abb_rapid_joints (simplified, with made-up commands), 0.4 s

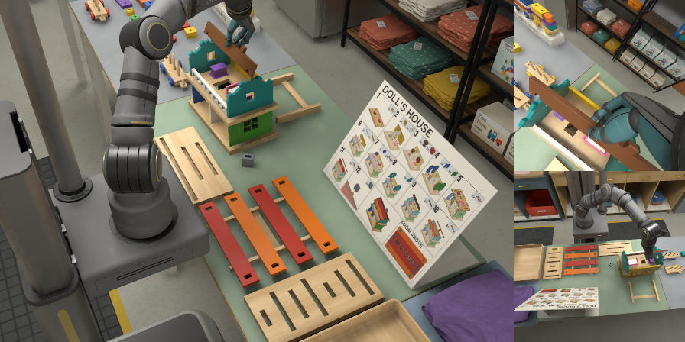R joints -64 44 -45 61 37 72 27, 449 378 269, -47 21 -86, 88 7 -46, 5, tips 13 31 105, 20 48 106, 5 48 105. Torso joints 579. Base. Camera -86 -856 1103, 32 64 -70, 90 -44 0
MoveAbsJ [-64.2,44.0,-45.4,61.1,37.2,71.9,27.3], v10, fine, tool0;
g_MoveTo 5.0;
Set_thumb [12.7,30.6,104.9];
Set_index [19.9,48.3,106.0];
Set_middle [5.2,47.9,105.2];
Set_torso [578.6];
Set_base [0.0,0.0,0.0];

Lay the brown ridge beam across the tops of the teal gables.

MoveAbsJ [-64.3,43.1,-44.5,64.5,38.5,68.9,25.3], v40, fine, tool0;
g_MoveTo 0.0;
Set_thumb [13.5,38.9,103.1];
Set_index [19.1,44.2,104.7];
Set_middle [5.2,43.9,104.2];
Set_base [0.0,-0.1,0.0];
